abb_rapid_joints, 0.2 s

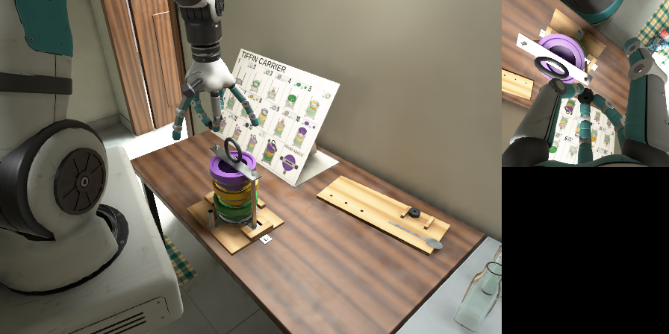R joints -46 16 118 -1 46 -34, 374 329 999, 1 -1 -100, 16 99 -1, 21, tips 0 -17 146, 89 -29 145, 11 16 146, -11 15 146, -89 -29 145. Torso joints 708. Base. Camera 133 -368 1384, 35 74 -57, 89 -45 -3
MoveAbsJ [-46.5,16.1,117.8,-0.7,46.2,-33.8], vmax, fine, tool0;
g_MoveTo 21.3;
Set_thumb [0.0,-17.5,145.8];
Set_index [89.1,-28.6,144.9];
Set_middle [11.4,15.7,146.1];
Set_ring [-11.2,15.4,146.3];
Set_little [-89.3,-28.9,145.3];
Set_torso [708.0];
Set_base [0.0,0.0,0.0];

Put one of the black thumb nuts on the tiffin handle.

MoveAbsJ [-46.5,18.4,118.4,-0.3,43.3,-34.1], vmax, fine, tool0;
g_MoveTo 6.8;
Set_thumb [0.0,-8.4,140.8];
Set_index [88.7,-28.6,145.1];
Set_middle [5.5,8.6,141.9];
Set_ring [-4.8,7.7,141.3];
Set_little [-89.9,-29.5,144.8];
